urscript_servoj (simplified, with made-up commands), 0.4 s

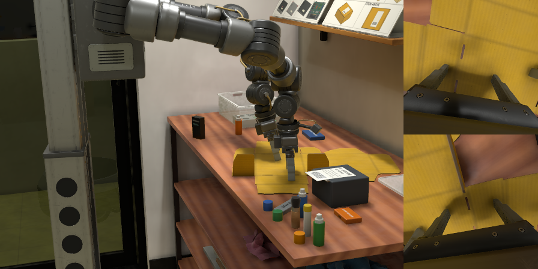R joints 78 1 -121 65 -57 -2 -12, 553 -79 798, 5 -2 -100, -17 -99 1, 100. L joints 79 12 -124 84 -46 -20 -29, 552 120 797, 26 -4 -96, -17 -99 0, 100. Torso joints 817. Base. Camera 149 -1831 1406, 8 96 -26, 100 -9 -3
right: servoj([1.3622, 0.0238, -2.1099, 1.1432, -0.9874, -0.0308, -0.2156])
right: rq_move(24)
left: servoj([1.3829, 0.2103, -2.1606, 1.4594, -0.8011, -0.3507, -0.5016])
left: rq_move(24)
set_torso([0.817])
set_base([0.000, 0.000, 0.0000])

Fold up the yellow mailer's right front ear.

right: servoj([1.3277, 0.0037, -2.1265, 1.0703, -0.9637, -0.0150, -0.2523])
left: servoj([1.3647, 0.1972, -2.1668, 1.4195, -0.7889, -0.3358, -0.5194])
left: rq_move(23)
set_torso([0.816])
set_base([0.000, 0.000, -0.0003])
